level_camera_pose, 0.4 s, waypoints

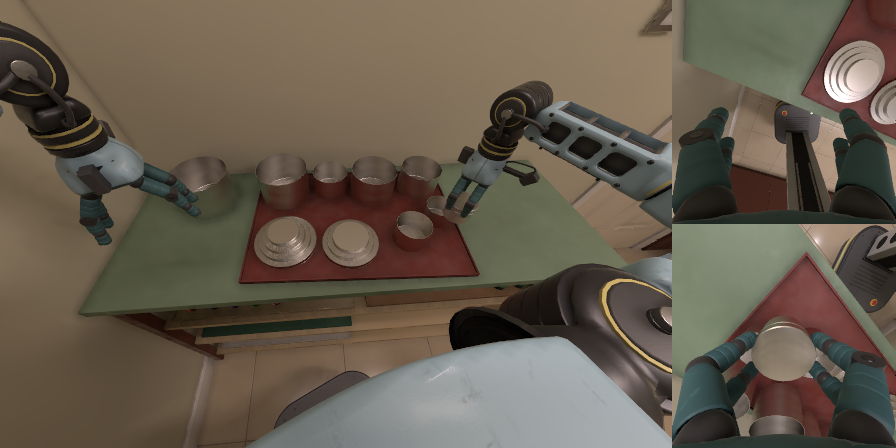R 306 404 394, 0 100 -1, -67 -1 -74, 54, tips 20 -35 130, 19 35 130, -19 35 131, -19 -36 131. L -311 297 255, 0 100 0, 89 0 45, 112, tips 19 66 131, 19 -66 131, -19 -66 131, -19 66 131. Base. Camera 567, 0 78 62, 100 0 0
R577601348500600499433499426054t500500500i500500500m500500500r500500500 L422574314500600500589500545112t500500500i500500500m500500500r500500500 B500500500

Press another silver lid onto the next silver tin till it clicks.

R577607367500600499443500418039t499528492i503459485m503459484r503542484
